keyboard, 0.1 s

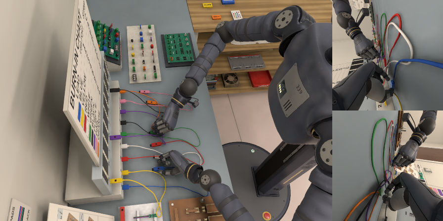R -30 965 510, -81 57 -12, 12 -3 -99, 0, tips 16 38 122, 17 56 123, 6 43 72, -10 40 65, -21 39 58. L -1 975 350, -82 57 -8, 12 4 -99, 11, tips 15 -28 124, 15 -66 126, 6 -43 74, -10 -40 66, -22 -39 60. Base. Camera 992, 2 85 53, 100 -2 0

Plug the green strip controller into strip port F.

R> a5 f3 s1 z7 thumb 0 -1 0 index 0 2 0 L> f5
